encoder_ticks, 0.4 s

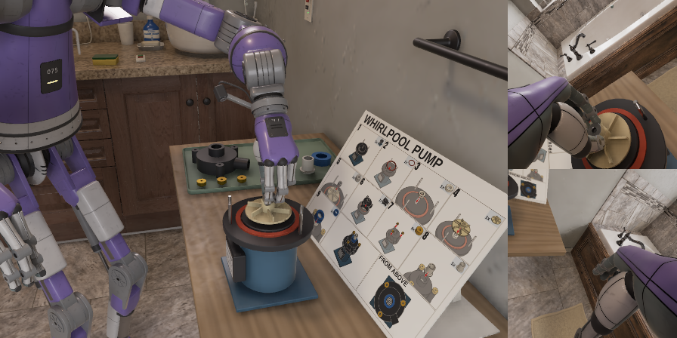R joints 17 28 25 131 36 -94 1, 392 -344 222, 0 0 -100, 100 0 0, 96, tips 15 -12 123, 21 106 124, 4 106 125, -13 107 122. L joints 86 29 -74 85 61 -54 11, 577 27 195, 0 0 -100, -73 69 0, 14, tips 17 -32 124, 23 -63 125, 5 -60 124, -10 -40 63. Torso joints 468. Base. Camera 921 -577 596, -47 76 -45, 85 53 1
2237,2362,2329,3534,2463,973,2061,96,15,-12,123,21,106,124,4,106,125,-13,107,122,3028,2381,1201,3010,2745,1434,2175,14,17,-32,124,23,-63,125,5,-60,124,-10,-40,63,468,0,0,2048

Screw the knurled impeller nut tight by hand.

2236,2362,2331,3534,2464,973,2060,96,15,-12,123,21,106,124,4,106,125,-13,107,122,3040,2354,1221,2900,2977,1420,1776,0,15,-52,117,22,-51,121,5,-55,122,-10,-40,58,468,0,0,2048
